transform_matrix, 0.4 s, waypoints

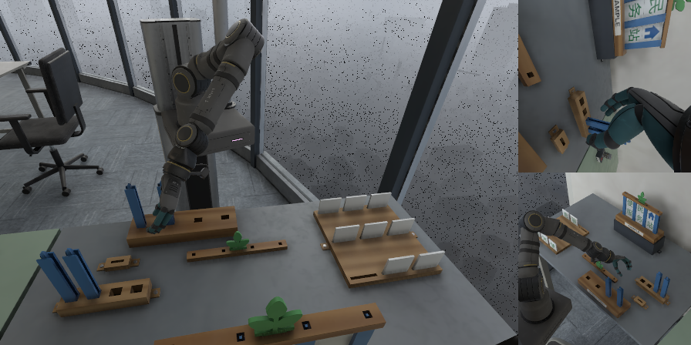R 466 -223 151, -18 -59 -79, 96 -26 -2, 45, tips 12 10 104, 17 68 105, 4 68 105. Base. Camera 999 -217 625, -73 38 -57, 45 90 2
matrix: 0.193 0.965 -0.180 0.466 0.762 -0.263 -0.592 -0.223 -0.618 -0.023 -0.786 0.151; gripper: 0.045; thumb: 0.012 0.010 0.104; index: 0.017 0.068 0.105; middle: 0.004 0.068 0.105
base: 0.000 0.000 0.000

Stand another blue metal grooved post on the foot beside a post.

matrix: 0.223 0.961 -0.162 0.525 0.775 -0.276 -0.569 -0.363 -0.592 0.001 -0.806 0.115
